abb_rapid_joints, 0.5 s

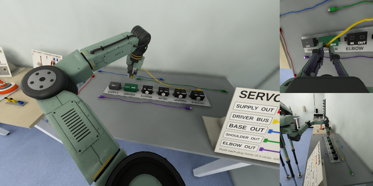R joints -62 111 78 100 -94 -98 -28, 751 125 152, 21 24 -95, -17 -94 -28, 15. Torso joints 619. Base. Camera 237 10 502, 71 9 -70, 12 -99 0
MoveAbsJ [-62.0,110.7,77.5,100.1,-93.8,-97.6,-27.6], vmax, fine, tool0;
g_MoveTo 15.2;
Set_torso [618.8];
Set_base [0.0,0.0,0.0];

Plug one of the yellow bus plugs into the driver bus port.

MoveAbsJ [-70.5,102.1,75.8,110.9,-88.4,-85.1,-45.5], vmax, fine, tool0;
g_MoveTo 6.0;
Set_torso [617.0];
Set_base [-0.1,0.0,0.0];
